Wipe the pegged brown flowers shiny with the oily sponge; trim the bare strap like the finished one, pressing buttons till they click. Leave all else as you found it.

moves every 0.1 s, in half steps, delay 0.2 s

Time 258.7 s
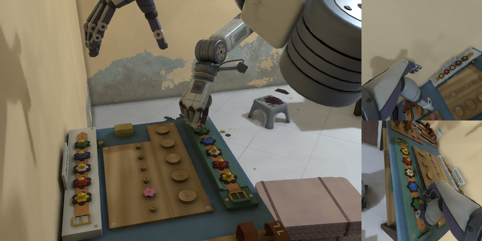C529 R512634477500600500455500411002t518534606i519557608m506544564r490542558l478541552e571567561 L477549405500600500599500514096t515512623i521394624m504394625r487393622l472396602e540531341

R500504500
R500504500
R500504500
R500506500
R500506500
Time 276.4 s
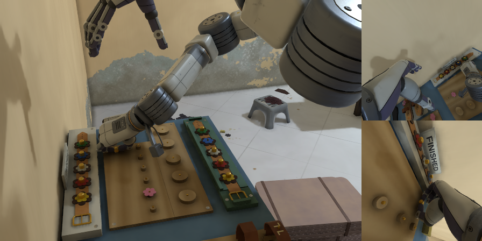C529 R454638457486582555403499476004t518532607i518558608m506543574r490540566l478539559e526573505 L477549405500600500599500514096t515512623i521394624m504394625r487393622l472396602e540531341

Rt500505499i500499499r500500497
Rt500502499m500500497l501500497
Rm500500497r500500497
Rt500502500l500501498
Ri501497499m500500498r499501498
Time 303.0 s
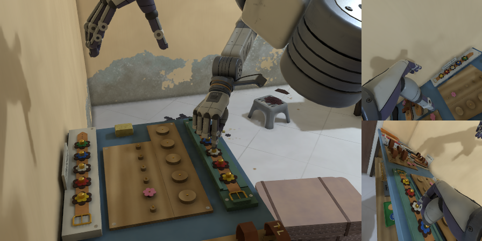C529 R520630450493594466456467416000t521544580i517547624m506544575r490540566l478539560e565568558 L477549405500600500599500514096t515512623i521394624m504394625r487393622l472396602e540531341

R516490438
R513500443
R509506461
R506510479
R501512492
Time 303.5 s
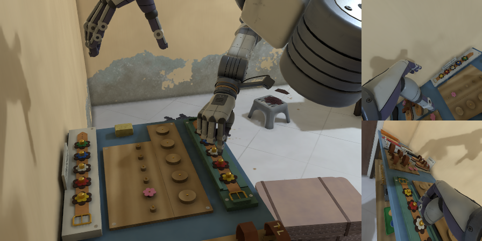C529 R522627437494594466456467416000t521544580i517547624m506544575r490540566l478539560e562578551 L477549405500600500599500514096t515512623i521394624m504394625r487393622l472396602e540531341

R500510498
R500508500
R500508502
R500508502
R500508502
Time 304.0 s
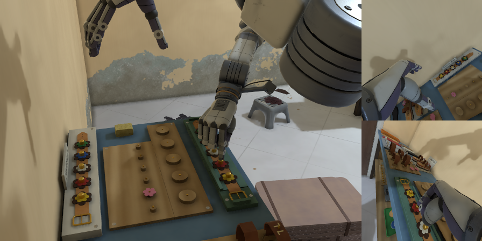C529 R523629436493594466456467416000t521544580i517547624m506544575r490540566l478539560e562580550 L477549405500600500599500514096t515512623i521394624m504394625r487393622l472396602e540531341

R500508502i500501500
R500510502
R502514502i500502501
R501516504
R499518504
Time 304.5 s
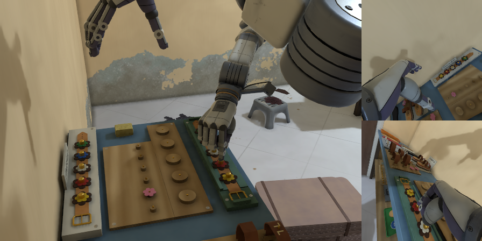C529 R523630436493594466456466417000t521544580i518546624m506544575r490540566l478539560e562580550 L477549405500600500599500514096t515512623i521394624m504394625r487393622l472396602e540531341

R499520504
R499522504i499501500
hold
hold
Ri499503501
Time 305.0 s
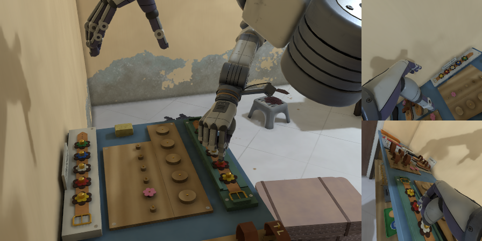C529 R523631437493593465457465417000t521544580i517547624m506544575r490540566l478539560e562580550 L477549405500600500599500514096t515512623i521394624m504394625r487393622l472396602e540531341

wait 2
R499510504
R500498500
R500484488i499500500
R503474472i500499500
R510478451
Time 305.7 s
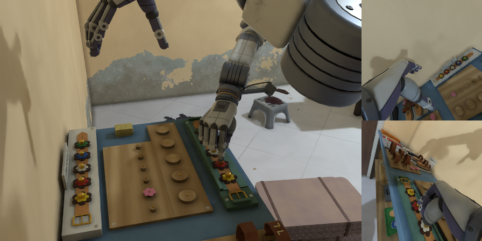C529 R523630437493594466456467416000t521544580i517550625m506544575r490540566l478539560e562580550 L477549405500600500599500514096t515512623i521394624m504394625r487393622l472396602e540531341

R516490438i500498500
R515500444
R509506461
R505510481
R503512492
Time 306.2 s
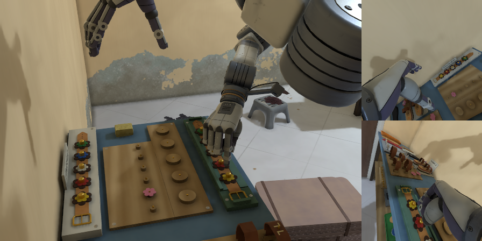C529 R525627425493594466456467416000t521544580i517547624m506544575r490540566l478539560e559589541 L477549405500600500599500514096t515512623i521394624m504394625r487393622l472396602e540531341

R500510498
R500508498
R500508500
R500508502
R500508502
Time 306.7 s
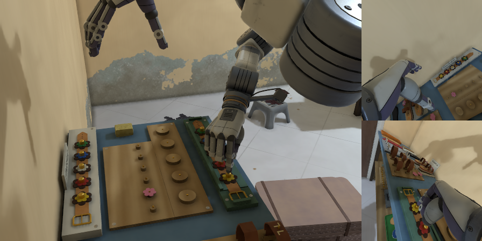C529 R526629423493594466456467416000t521544580i517547624m506544575r490540566l478539560e559591540 L477549405500600500599500514096t515512623i521394624m504394625r487393622l472396602e540531341

R500508502
R500510502
R499512504
R499514504i500502501
R499518504
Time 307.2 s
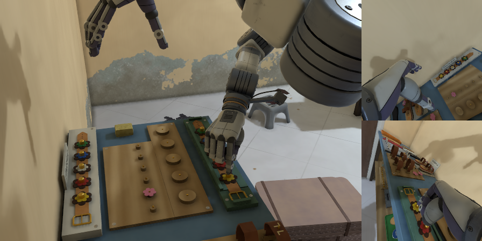C529 R526630423493594466456466417000t521544580i517547624m506544575r490540566l478539560e560591540 L477549405500600500599500514096t515512623i521394624m504394625r487393622l472396602e540531341

R499520504
R499522504
hold
hold
Ri500499500
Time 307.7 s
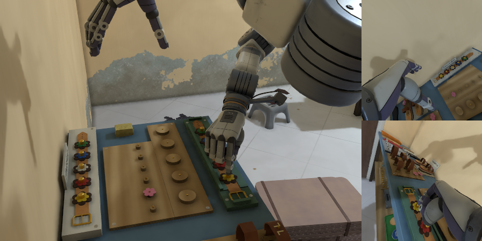C529 R526630423493593465457465417000t521544580i517549625m506544575r490540566l478539560e560591540 L477549405500600500599500514096t515512623i521394624m504394625r487393622l472396602e540531341

hold
Ri499499500
hold
hold
R499524504
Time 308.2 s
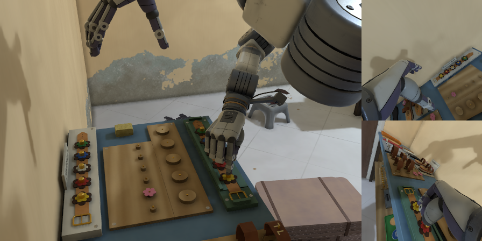C529 R526630423493593465457465417000t521544580i517548625m506544575r490540566l478539560e560591540 L477549405500600500599500514096t515512623i521394624m504394625r487393622l472396602e540531341

R499526504i500498499
R499528504
R499530504
Ri500497499
hold
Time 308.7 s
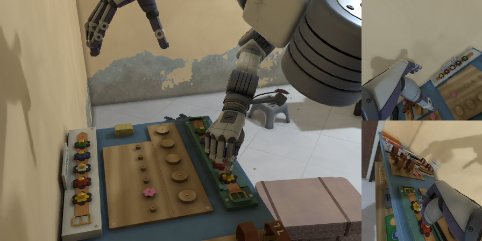C529 R526630423493593465457465417000t521544580i517549625m506544575r490540566l478539560e560591540 L477549405500600500599500514096t515512623i521394624m504394625r487393622l472396602e540531341

hold
R499532506i500496499
R499534506
R499536506
R499538506i500498499
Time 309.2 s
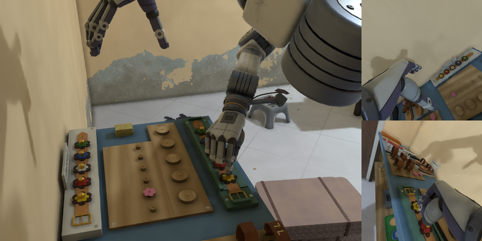C529 R526631423492593464457465417000t521544580i517548625m506544575r490540566l478539560e560591540 L477549405500600500599500514096t515512623i521394624m504394625r487393622l472396602e540531341

hold
hold
Ri499500500
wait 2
R499526506
R499510504i500499500
R498486502
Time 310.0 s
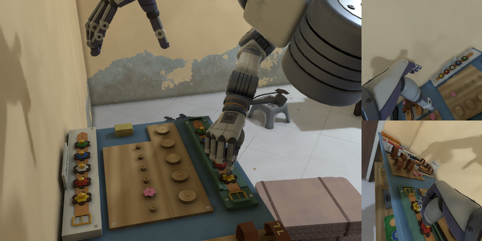C529 R526631423492593464457464417000t521544580i517548625m506544575r490540566l478539560e560591540 L477549405500600500599500514096t515512623i521394624m504394625r487393622l472396602e540531341

R498458502
R500426512
R502410527i500501500e483448532
R502412551e495428552
R501420567e510416564
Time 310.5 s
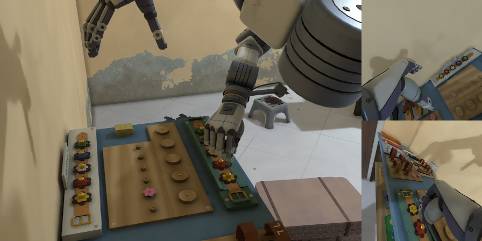C529 R526623424493594466456467416000t521544580i517547624m506544575r490540566l478539560e558588541 L476549405500600500599500514096t515512623i521394624m504394625r487393622l472396602e540531341

R500432571
R500446563
R500462547
R499474532
R499486516
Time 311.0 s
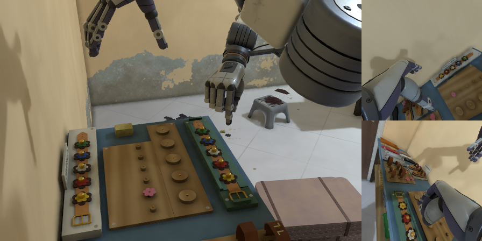C529 R526603440493594466456467416000t521544580i517548624m506544575r490540566l478539560e562566557 L477549405500600500599500514096t515512623i521394624m504394625r487393622l472396602e540531341

hold
hold
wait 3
R500502500
R500504500
hold
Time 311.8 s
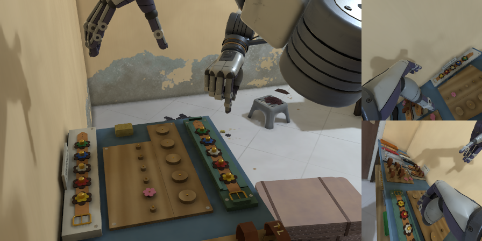C529 R526600443493594466456467416000t521544580i517548624m506544575r490540566l478539560e564564559 L477549405500600500599500514096t515512623i521394624m504394625r487393622l472396602e540531341

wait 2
Rt500500502i500503501
Rt499498518i499517504m500501511r500499505l500500501
Rt497481538i500538504m498514534r499501524l501498514
Rt495458541i502544501m498543547r498527550l499510538
Rt495447526i504540497m498558539r498555550l495543547
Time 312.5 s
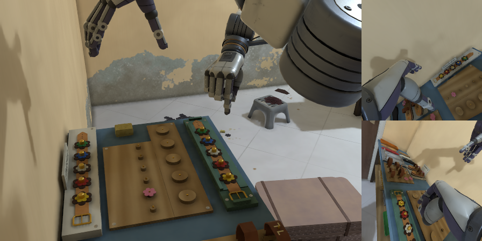C529 R526601443493594466456467416000t520542598i516564628m506544587r490538573l478538563e564564559 L477549405500600500599500514096t515512623i521394624m504394625r487393622l472396602e540531341

Rt497461508i504525495m500549518r498565530l493564529
Rt499480499m500524502r499539508l495556506
Rt500492498m500510499r500518498l499529493
Rr500507499l500510495
Rr500506499
